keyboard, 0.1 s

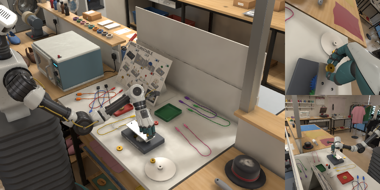R -12 1004 1166, 1 100 0, 37 0 -93, 19, tips 13 29 125, 24 62 125, 6 63 126, -10 43 56, -22 41 51. Camera 1955, -2 55 83, 100 5 0

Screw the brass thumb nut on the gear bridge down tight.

> q5 z9 thumb 1 -3 0 index 0 3 0 middle 0 3 0
